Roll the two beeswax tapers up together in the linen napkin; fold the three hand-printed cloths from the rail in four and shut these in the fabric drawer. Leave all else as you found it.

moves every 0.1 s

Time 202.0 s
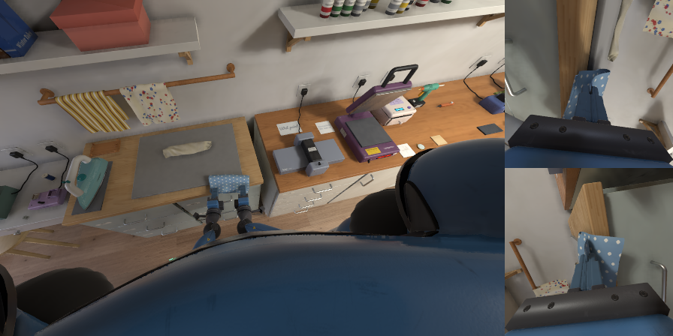C562 R484714334491531595503595470003e553655254 L448714331490531595497405531004e436652211

R500499500500500500510 L500499500500500500510
R500499500500500500509 L500499500500500500508
R500500500
L500500500
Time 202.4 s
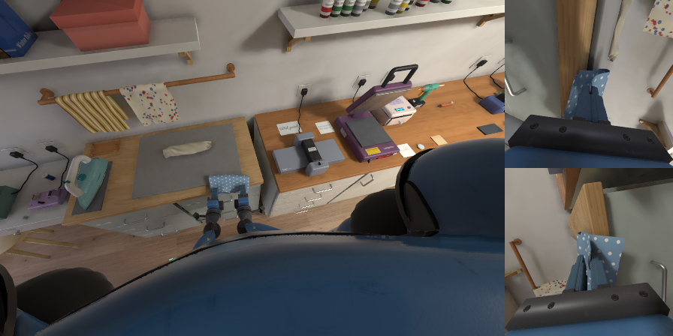C562 R484714334491531595503595469012e553655254 L448714331490531595497405531007e436652211

hold
hold
hold
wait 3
R501500497 L500500496
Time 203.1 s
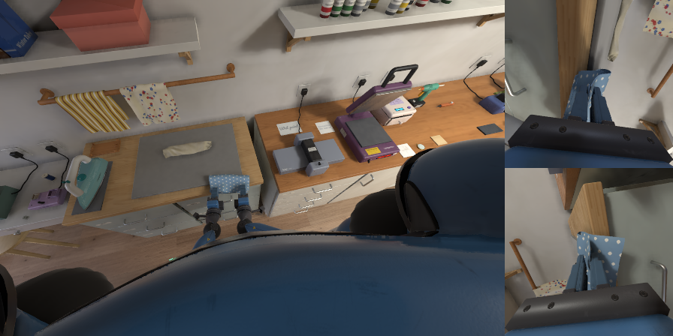C562 R484714334491531595503595470012e553655254 L448714331490531595497405531012e436652211

R502500493499499500500 L501500492499500500500
R502500489498499500500 L502500488498499500500
R503500487498499500500 L502499485498498499500
R502499487497498499500 L502498483497498499500
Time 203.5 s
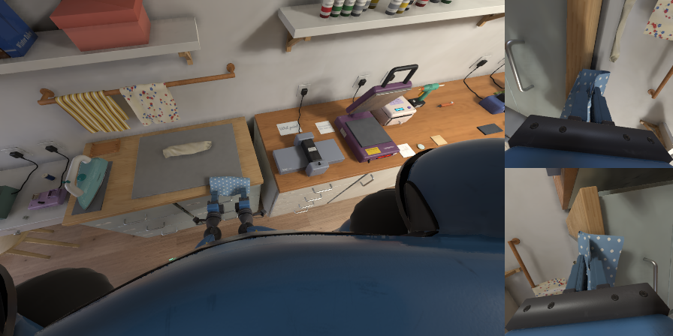C562 R485714330489533594503594467012e556654253 L448714326489533594496406533012e433651207

R502498487496497499500 L503499484496498500500
R502498487495497499500 L503498484495497500500
R502498489493497499500 L502497485494496499500
R501498492494497500500 L501498489494497499500
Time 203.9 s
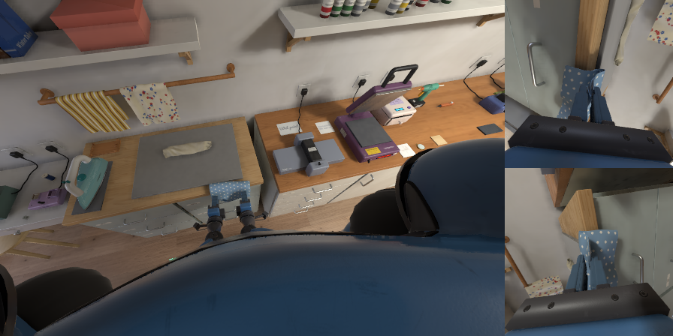C562 R486713325486541590507591460012e562653252 L449713319485540590493409540012e428649203

R500498495496498500500 L501499493496498499500
R500499498
hold
L500500500
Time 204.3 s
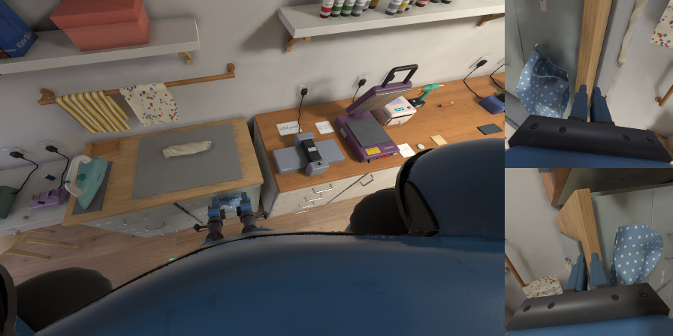C562 R486713323484544588507590457012e564653251 L450713317484544588492410543012e426649203

hold
hold
hold
hold
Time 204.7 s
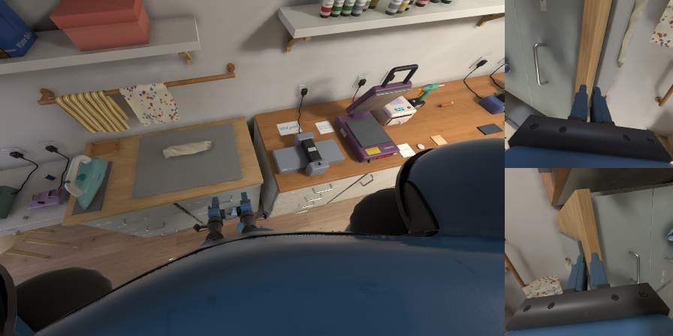C562 R486713323484544588507590457012e564653251 L450713317484544588492410543012e426649203

hold
hold
hold
hold
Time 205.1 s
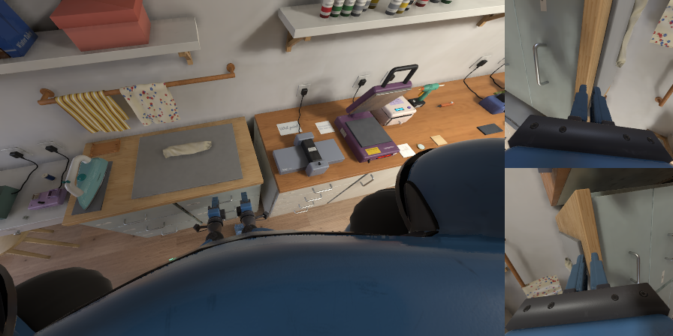C562 R486713323484544588507590457012e564653251 L450713317484544588492410543012e426649203

hold
hold
hold
hold
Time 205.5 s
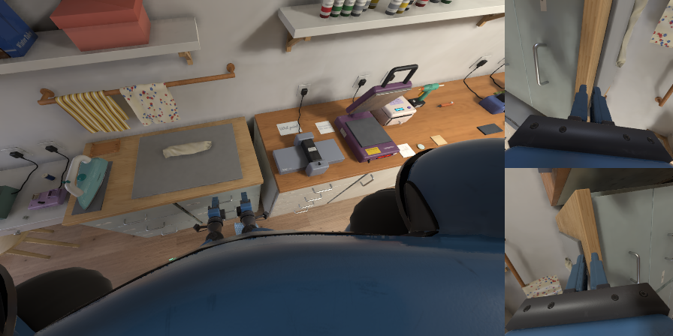C562 R486713323484544588507590457012e564653251 L450713317484544588492410543012e426649203

hold
hold
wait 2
B497500500
B487499500
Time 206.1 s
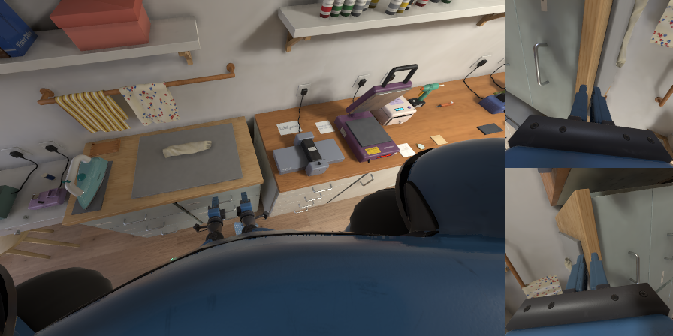C562 R486713323484544588507590457012e564653251 L450713316484544588492410543012e426649202

B472497499
B458496499
B449496499
B445496499
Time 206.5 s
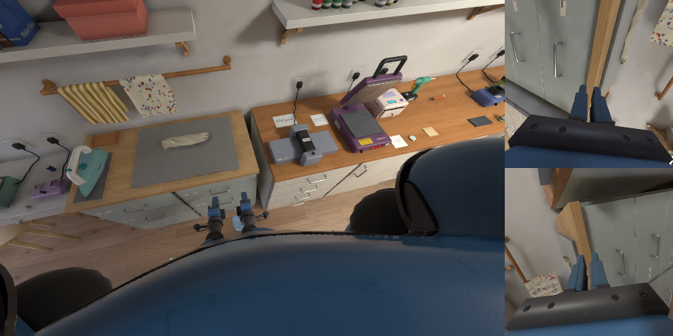C562 R486713323484544588507590456012e565653250 L450713316484544588492410543012e427649202

B446495499
B453496499
B464497499
B479498500
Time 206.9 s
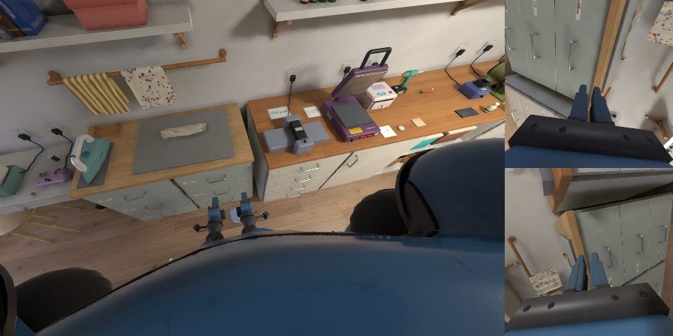C561 R485713324484543589507590457012e563653254 L449713318484543589492410543012e425649206

hold
hold
hold
hold
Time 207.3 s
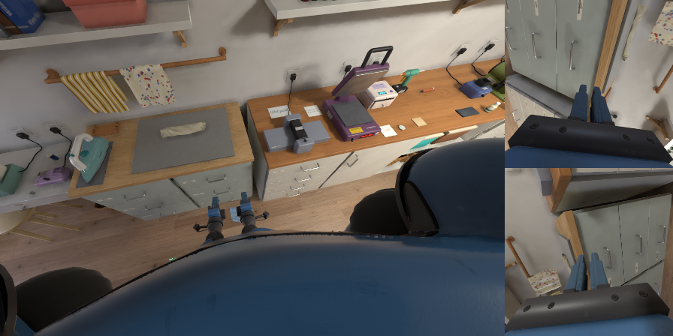C562 R486713323484544588507590456012e565653250 L450713316484544588492410543012e427649201

hold
hold
hold
hold
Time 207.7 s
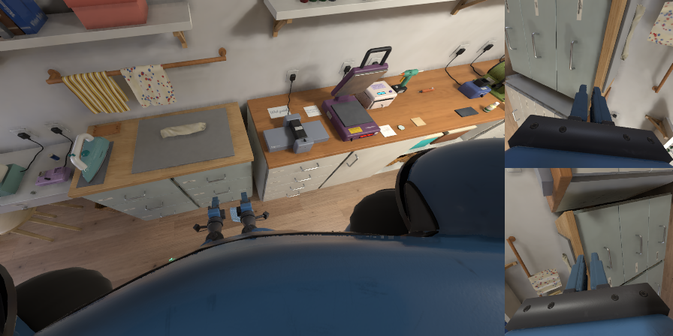C561 R486713324484544589507590457012e564653252 L449713317484544589492410543012e426649204

hold
hold
R506498504496500499538 L496498501496500499538
R514495507492499498500 L491495500491499498500
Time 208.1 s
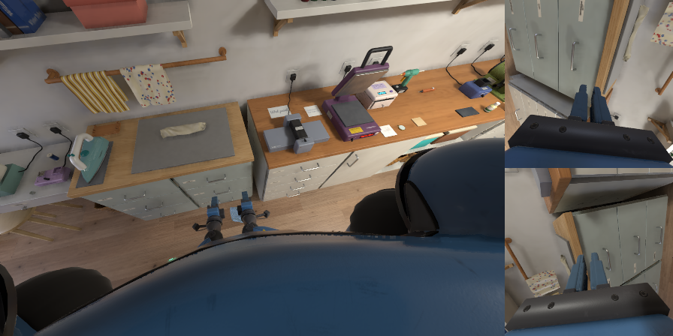C562 R488712324485548586509588453012e566653250 L448713317484548586491412547012e427649202

R520493509488499498500 L488493501488499498500
R523492511486499497500 L486492502486499498500
R526491514484499496500 L484491503484499497500
R528491516482499496500 L483491503482499496500
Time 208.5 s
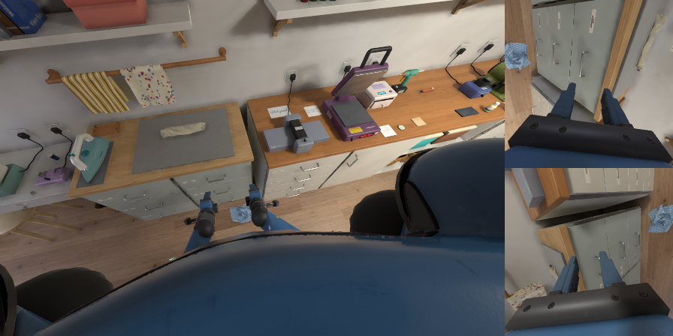C562 R498709330486567573513574434046e568651242 L441709318485567573486426565050e434649199

R528490517482499496500 L482490503481499496500
R529489515482499496500 L482490502481499496500
R529489515482498496500 L483489502481499496500
R529489515482498496500 L483489502482499496500
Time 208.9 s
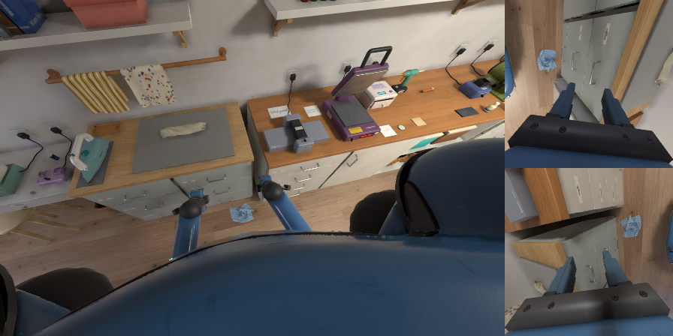C562 R510705336489583554518555418050e559652237 L434705319489584554481445581050e442652208

R526490513483498496500 L484490502483499497500
R523491511485499496500 L486492502485499497500
R518493509488499497500 L489494501488499498500
R512495506492499498500 L492495500491499499500
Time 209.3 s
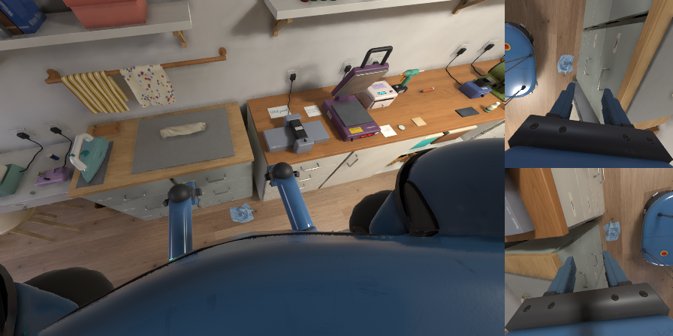C562 R521700342492594532522533408050e550654246 L428701319493594532478467592050e443654220

R506498502496500498500 L496497500
R502499500 L499499499499500500500
L500499499
hold
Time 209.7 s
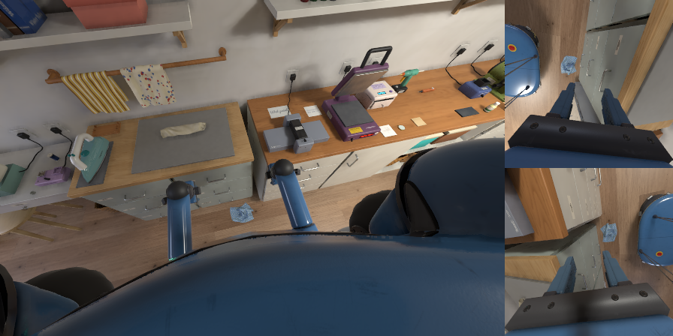C562 R522700342493595530522531408050e549655249 L427700319493595530478469593050e443655223

hold
R500502500 L500502501
R500505500e500504500 L500505500e500505500
R501508500e500509500 L500508499e500509500
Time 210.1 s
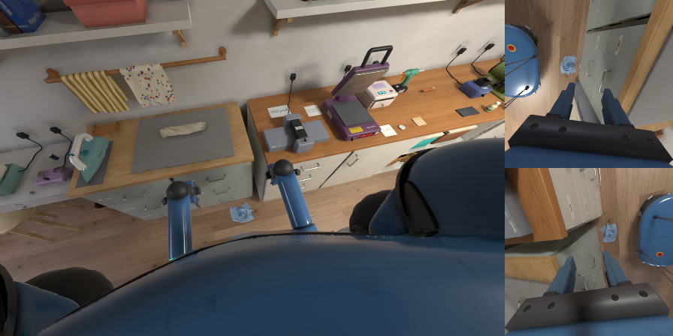C562 R522700342493595530522531408050e549654248 L427700319493595530478469592050e443654223

R501510500e500512500 L500510499e500512500
R500513500e500514500 L500513500e500514501
R499517500e500518500 L500517500e500518501
R500520500e500520500 L500520500e500520501
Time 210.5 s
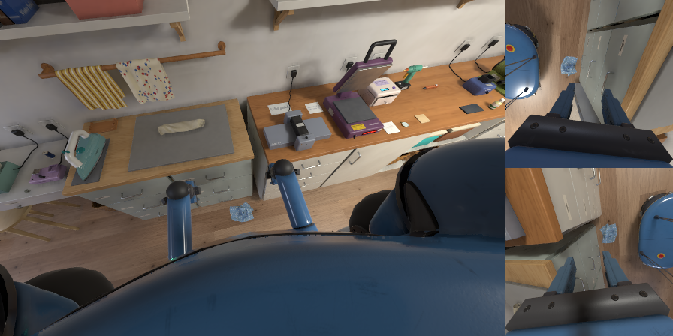C562 R522700342493595530522531408050e549655249 L427700320493595530478469592050e443655223

R500523500e500520500 L500522500e500520500
R500525500e500520499 L500525500e500520500
R500523500e500520500 L500524500e500520500
R500520500e500520500 L500520500e500520500
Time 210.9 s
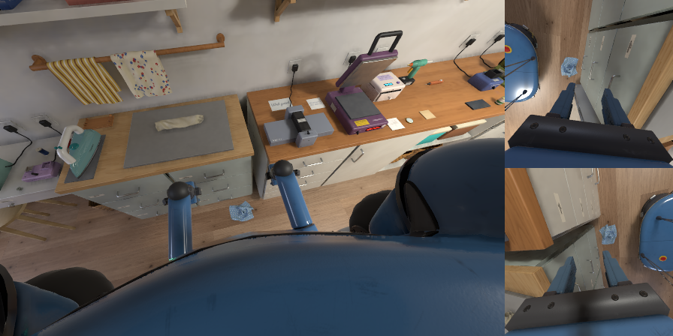C562 R522702342493595530522531408050e549655248 L427702319493595530478469593050e443655223

R500520500e500520500 L500519500e500520500
R500520500e500520500 L500520500e500520500
R500518500e500520500 L500519500e500520500
R500518500e500520500 L500519500e500520500
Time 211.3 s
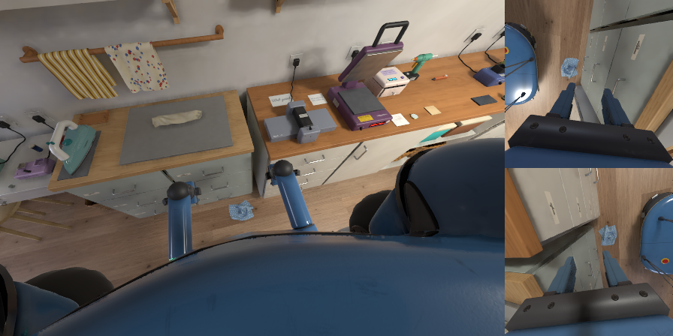C562 R522702342493595530522531408050e549653248 L427702319493595530478469592050e443653223

R500520500e500520500 L500520500e500520500
R500520500e500520500 L500519500e500520500
R500520500e500520500 L500520500e500520500
R500519500e500520500 L500519500e500520500
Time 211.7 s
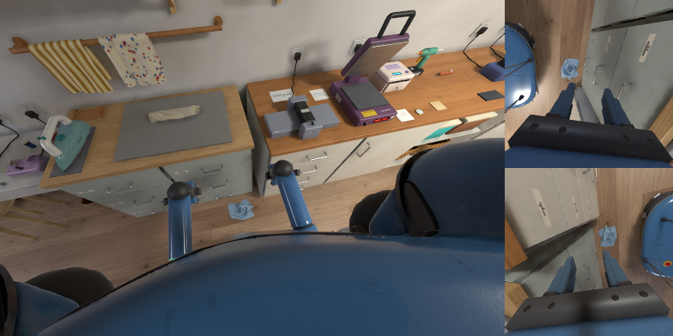C562 R522702342493595530522531408050e549653248 L427702320493595530478469592050e443653223

R500519499e500520500 L500518500e500520500
R500520499e500520500 L500520500e500520500
R500520500e500520500 L500521500e500520500
R500519500e500520501 L500519500e500520500
